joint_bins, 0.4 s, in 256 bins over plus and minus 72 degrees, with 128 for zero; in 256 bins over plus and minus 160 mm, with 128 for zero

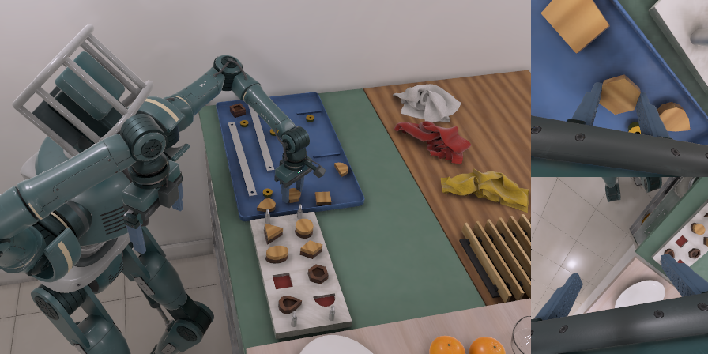R joints 156 32 -111 95 -35 103 -121, 325 -136 443, 0 0 -100, 0 100 0, 110. L joints 92 91 -109 113 -96 75 4, 337 445 25, -1 -1 -100, -32 -95 1, 46. Torso joints 386. Base. Camera 837 -689 1239, -34 65 -68, 88 47 0

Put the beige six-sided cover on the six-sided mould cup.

128 128 128 128 128 128 128 255 135 126 140 131 135 145 134 85 128 128 128 128
